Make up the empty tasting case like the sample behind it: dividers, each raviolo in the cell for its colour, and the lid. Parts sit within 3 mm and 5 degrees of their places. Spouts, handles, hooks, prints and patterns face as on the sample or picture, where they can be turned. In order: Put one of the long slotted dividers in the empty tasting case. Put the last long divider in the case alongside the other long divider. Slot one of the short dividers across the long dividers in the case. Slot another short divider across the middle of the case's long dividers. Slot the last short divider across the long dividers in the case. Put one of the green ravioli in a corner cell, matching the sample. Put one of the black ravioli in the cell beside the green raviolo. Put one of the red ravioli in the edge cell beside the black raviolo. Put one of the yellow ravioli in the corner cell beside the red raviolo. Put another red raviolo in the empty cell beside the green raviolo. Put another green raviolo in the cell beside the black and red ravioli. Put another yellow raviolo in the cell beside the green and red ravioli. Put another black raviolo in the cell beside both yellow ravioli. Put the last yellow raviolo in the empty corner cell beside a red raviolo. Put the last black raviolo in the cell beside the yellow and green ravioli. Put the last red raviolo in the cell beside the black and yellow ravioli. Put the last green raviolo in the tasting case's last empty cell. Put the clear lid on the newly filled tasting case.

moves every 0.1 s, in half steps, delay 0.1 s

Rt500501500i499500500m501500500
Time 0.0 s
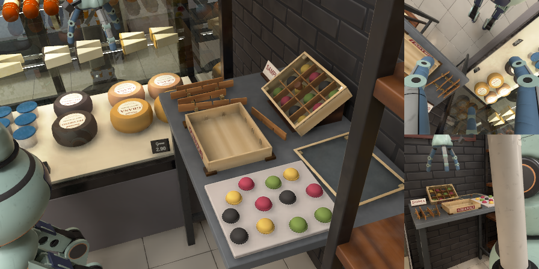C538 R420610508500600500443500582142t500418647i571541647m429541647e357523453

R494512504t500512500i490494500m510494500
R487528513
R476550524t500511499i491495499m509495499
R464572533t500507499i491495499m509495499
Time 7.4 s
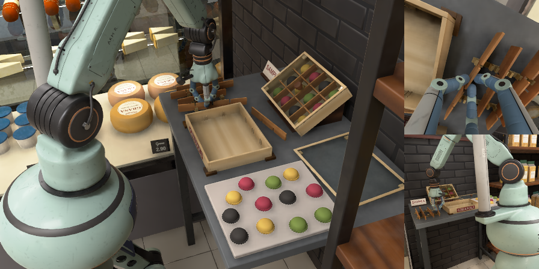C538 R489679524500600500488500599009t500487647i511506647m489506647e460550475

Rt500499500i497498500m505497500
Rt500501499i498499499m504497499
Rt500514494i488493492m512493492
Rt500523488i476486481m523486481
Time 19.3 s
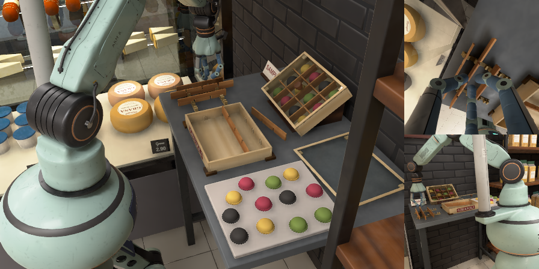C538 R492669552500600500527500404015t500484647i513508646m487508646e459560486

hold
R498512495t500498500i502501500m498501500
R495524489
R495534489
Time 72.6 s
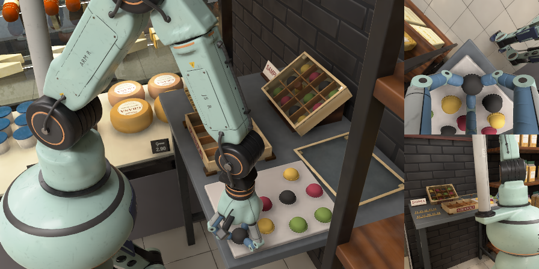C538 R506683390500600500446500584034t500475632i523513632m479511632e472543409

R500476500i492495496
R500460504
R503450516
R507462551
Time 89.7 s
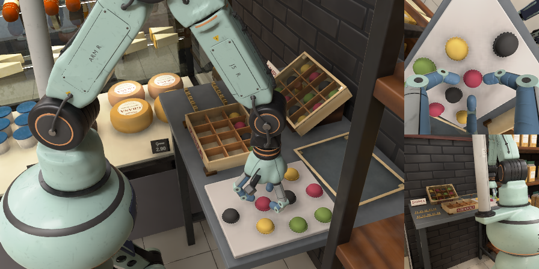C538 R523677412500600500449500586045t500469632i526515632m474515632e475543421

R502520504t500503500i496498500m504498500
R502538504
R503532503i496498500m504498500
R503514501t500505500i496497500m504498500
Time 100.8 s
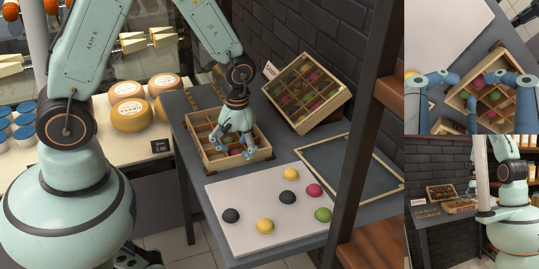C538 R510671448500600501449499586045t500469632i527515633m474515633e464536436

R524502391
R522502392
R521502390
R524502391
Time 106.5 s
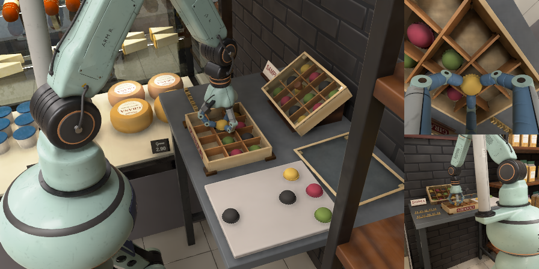C538 R501678488500600500449500586035t500474632i522512633m477512633e465543456

R500470500t500496500
R504450494
R519464463500502500500
R537490429500504500500
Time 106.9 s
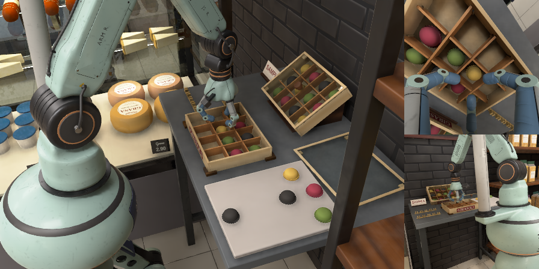C538 R502671487500600500449500586044t500470633i526515633m474515633e462540454

R547500409500506500500
R549502404500508500500
R549502402498508501500
R550502399498508501500
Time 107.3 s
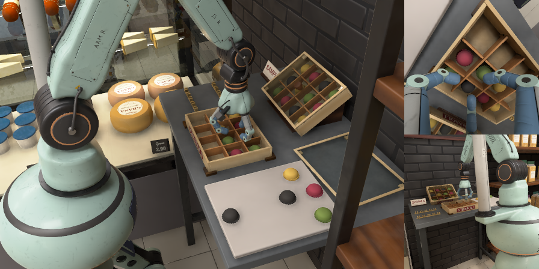C538 R512671467500600501454499589045t500469632i527515633m474515633e465539445

R549502402499508498500
R549502404499508498500
R550502401497508499500
R550502401497508499500
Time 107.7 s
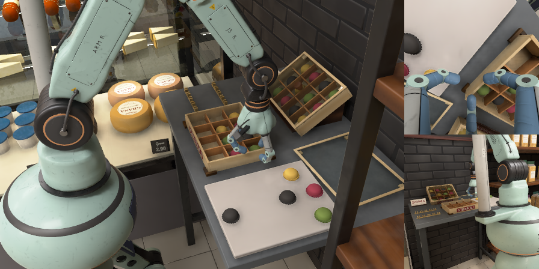C538 R523672445500600501459499591045t500469632i527515633m474515633e470540436

R549502404498508501500
R549504404500508500500
R543510415499508498500
R535516430497508499500
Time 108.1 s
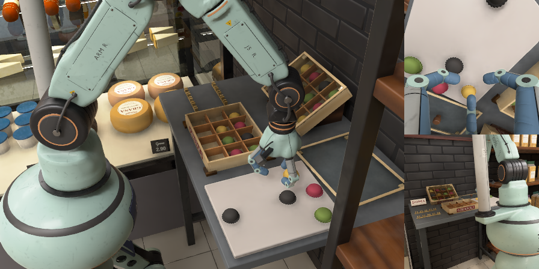C538 R534673424500600501465499594045t500469632i527515633m474515633e476544427

R521524458
R510526483499502498500
R503516497499502498500
hold
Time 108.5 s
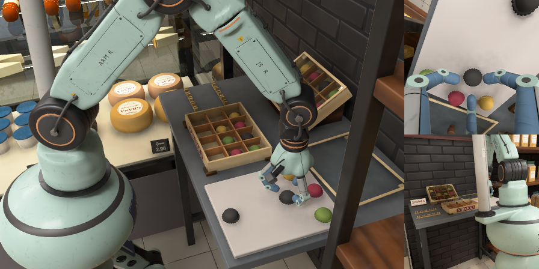C538 R538677416500600500468500595045t500469632i527515633m474515633e481549422

hold
hold
R501520502t500503500i495498500m505498500
R501538502
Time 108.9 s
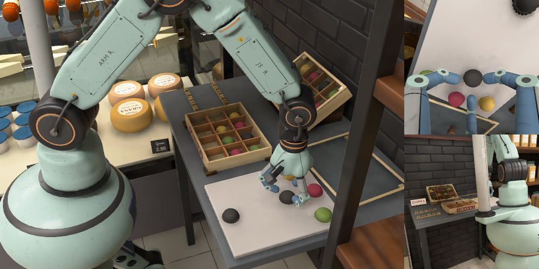C538 R538678416500600500468500595045t500469632i527515633m474515633e482549422

R501532502i495498500m505497500
R501516502t500505500i495497499m505497499
Ri500499500m501500500
Rt500504500
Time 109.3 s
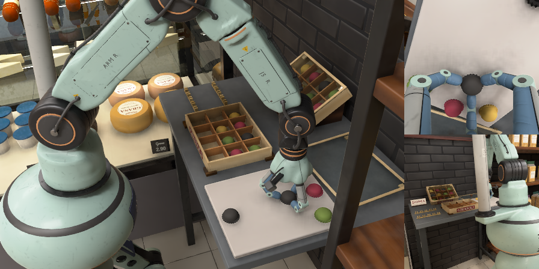C538 R538683417500600500468500595035t500474632i522513633m478512633e485552422

Rt500500499i498499499m503499499
Rt500501498i494497497m506497497
Rt500503497i491496496m508495495
R499498498t500504498m509495496
R499494498
R500486500
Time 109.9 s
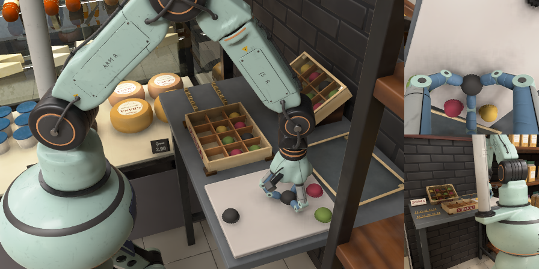C538 R538683416500600500468500595035t500474632i522512632m478512632e485552422

R499476503t500505498
R496460506m508496495
R492448517
R476460550
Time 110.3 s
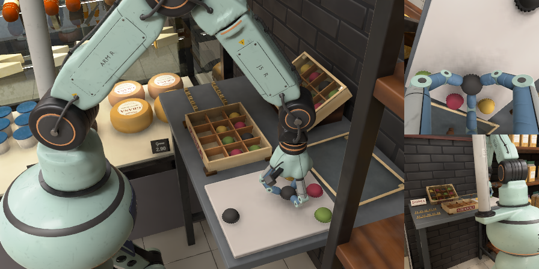C538 R538678417500600500468500595034t500474632i522512632m479512633e482549423

R462480582
R455494596501502502500
R454500599
R454502599
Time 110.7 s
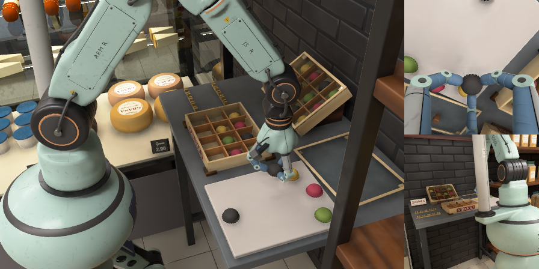C538 R531672432500600500469500595034t500474632i523512633m479512633e474543430

R454500599500502500500
R453500597
R452500600
R454500599503502501500
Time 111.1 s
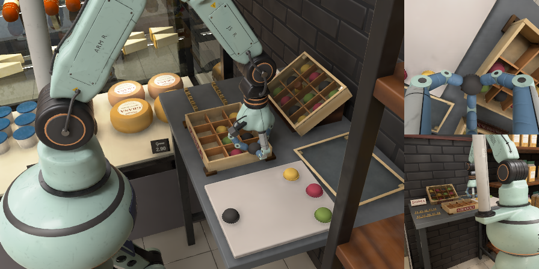C538 R520672454500600499470501595034t500474632i523512633m479512633e469540439

R455500596
R454500599501502502500
R452500600
R454500599502502499500i491498496m507494495
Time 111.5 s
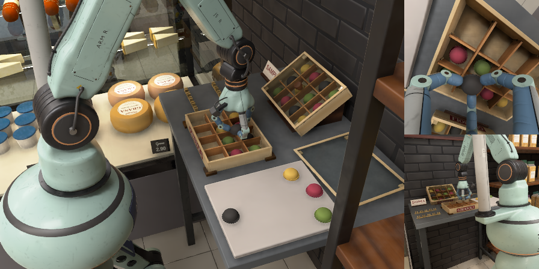C538 R510672476500600499471501596034t500474632i523512633m479512633e465540449

R455502596
R459506586503502501500
R466512572
R482520543
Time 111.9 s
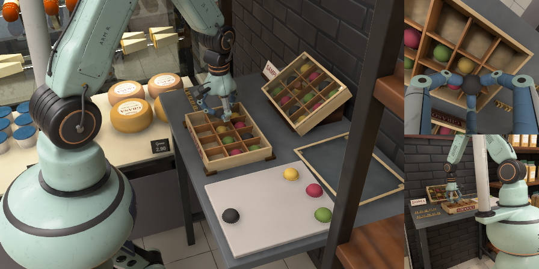C538 R500673497500600500473501596034t500474632i522513632m478512633e462542459

R492524517
R499516503
R500506500
hold
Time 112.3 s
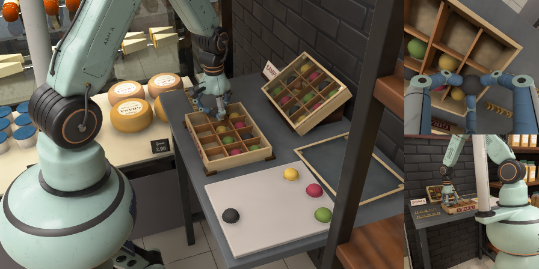C538 R497677503500600500473500596034t500474632i522513632m478512633e463545463

hold
R501504497t500504498i494498497m506496496
R501510497t500501499i498499499m502499499
Rt500499500i501501500m499501500
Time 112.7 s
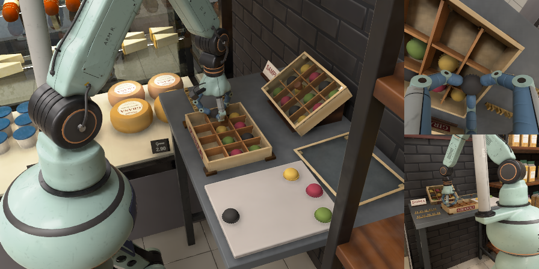C538 R497678502500600500473500596034t500474632i522513632m478512633e463545463

R500496500t500496500i503502500m497502500
R500470500t500494500i505503500m495503500
R504450494500502500500t500496500i504502500
R524462465500508500500m497502500
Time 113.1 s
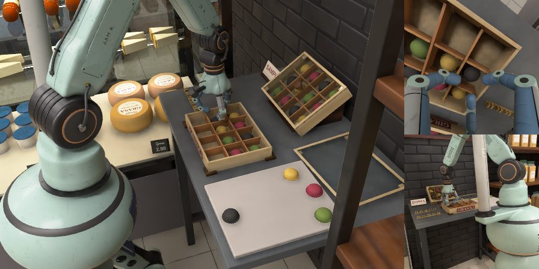C538 R497674502500600500473500596042t500470632i525515633m475514633e462544462

R545490434500514500500
R559502415498522501500
R562502412498528501500
R562502412499528498500
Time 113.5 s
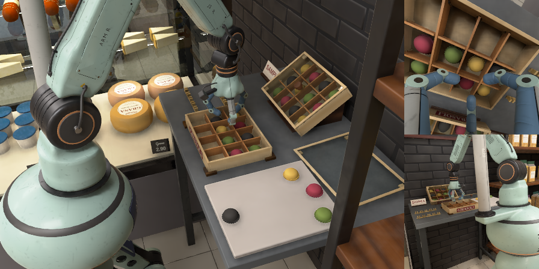C538 R508671488499600500486500599045t500469632i526515633m473515633e464541455

R561502410499528498500
R563502409500528500500
R563502411498528501500
R563502411497530499500
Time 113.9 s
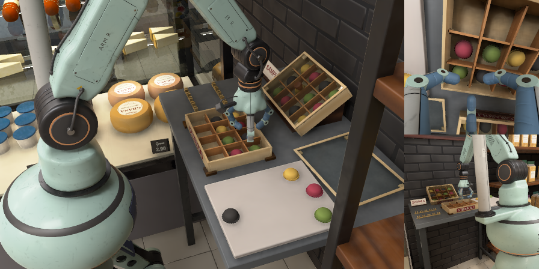C538 R521672468499600501508499600045t500469632i527515633m473515633e469542446

R563502409499530498500
R563502409499528498500
R562502412497528499500
R556508423497528499500
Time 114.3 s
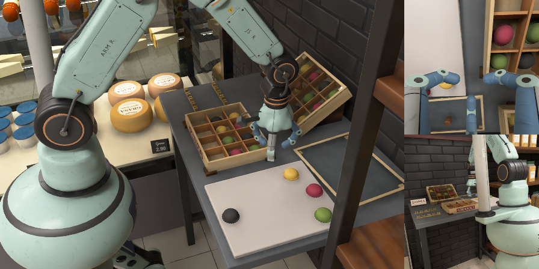C538 R535672448500600501530500595045t500469632i527515633m473515633e476545438

R544518437500526500500
R526524460500520500500
R511526484499514498500
R503516497
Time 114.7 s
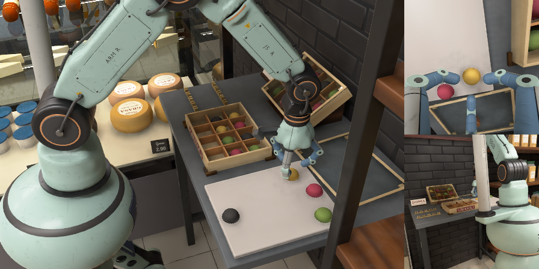C538 R543676436499600501546500589045t500469632i527515633m473515633e483551432

hold
hold
hold
R500520500t500503500i496498500m505498499
R500538500
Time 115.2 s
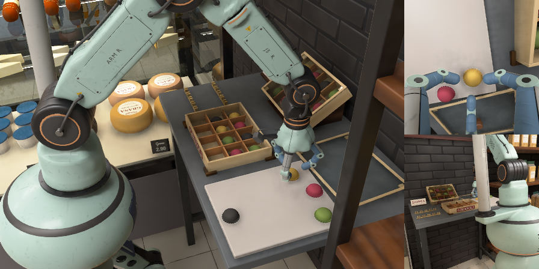C538 R544678436500600500547500588045t500469632i527515633m473515633e484552432

R500532500i496498500
R500514500t500506500i496497500m504498500
R500504500i500500501m504498500
Ri501500500m499500500
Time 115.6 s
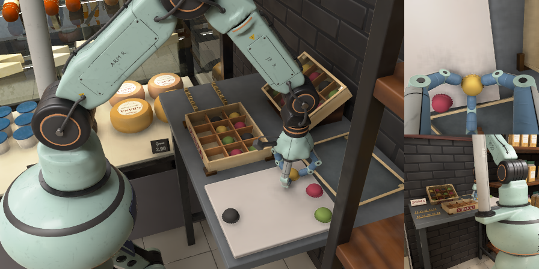C538 R544683436500600500547500588037t500473632i523513632m477513632e487555432

Rt500499500i499500500m501499500
Rt500500499i495498498m504498498
Rt500502498i492496497m507496497
R500500500t500504498i492495496m508496496
R500494500
R500486500
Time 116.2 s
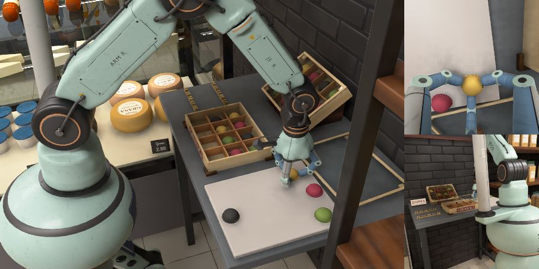C538 R544683436500600500547500588035t500475632i523513632m477512632e487555432

R500476500i492496496
R496462502
R487452506
R457460517
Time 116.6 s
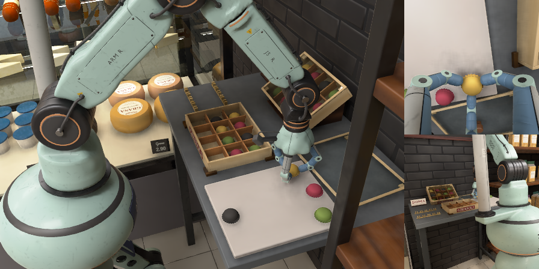C538 R543678436500600500547500588035t500475632i523512632m478512632e484552432

R426478530
R410490538
R408498539499502503500
R408500539
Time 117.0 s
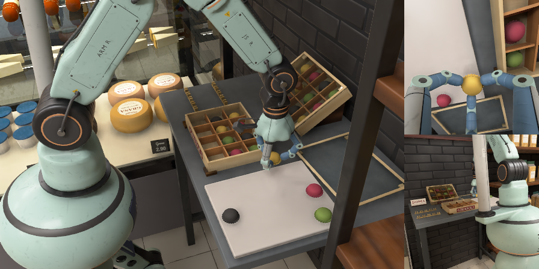C538 R529672442501600500547500588035t500475632i523512632m478512632e474543434

R410500538
R408500539
R411502537
R423506534501502502500
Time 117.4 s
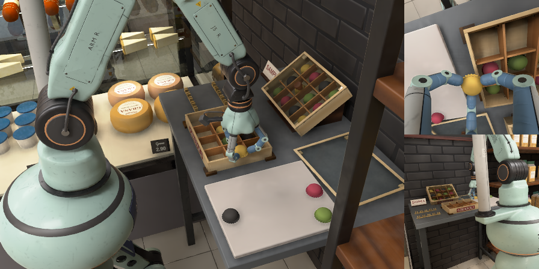C538 R509672450500600499548500588035t500475632i523512632m478512632e464536437

R440512527
R463518516
R485520506
R496514502
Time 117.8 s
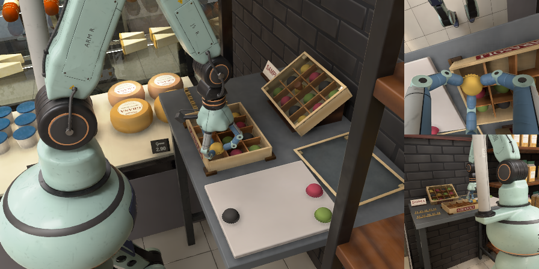C538 R495675456500600499549500587035t500475632i523512632m478512632e459534440

R500506500502500499500
R500500500
hold
R500500500t500503498i493498497m506497497
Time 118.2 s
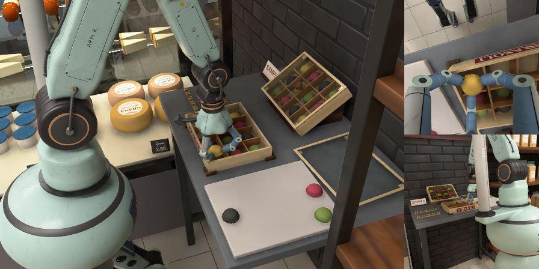C538 R495676456500600500549500587035t500475632i523512632m478512632e461535441

R500504500t500501499i498499499m502499499
R501508497t500499500i501500500m499501500
Rt500497500i503502500m497502500
R500496500t500495500i504502500m496502500
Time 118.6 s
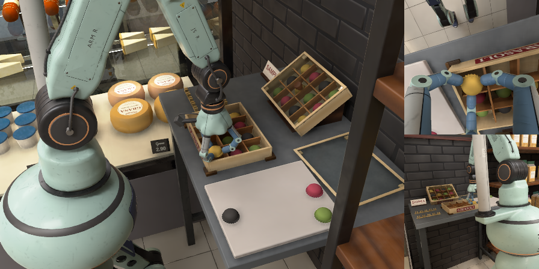C538 R495677456500600500549500587035t500474632i523512632m478512632e461536441

R500470500
R499450494i502501500m498501500
R505464463i501501500m499501500
R509492426
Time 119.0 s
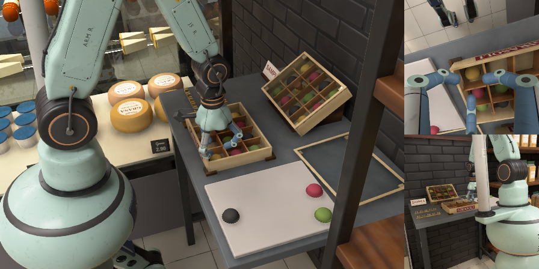C538 R495672455500600500549500587044t500470632i526514632m474514633e456532439

R514504404
R514504398
R511504397
R511506397
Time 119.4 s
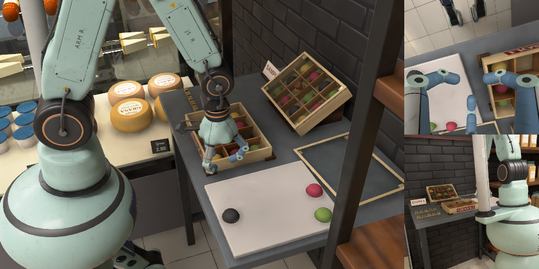C538 R498671437500600501549499587045t500469632i527515632m474515633e456532431

R513506396
R512506398
R511514410
R509522431
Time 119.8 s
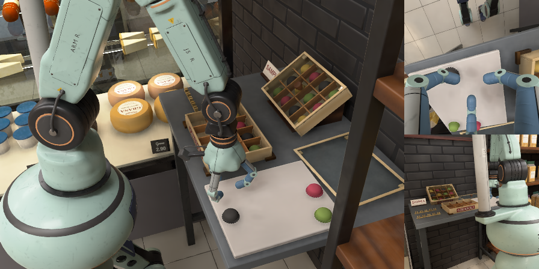C538 R500672414500600501549499587045t500469632i527515632m474515633e459533423

R506526458
R503524483
R500516496
hold
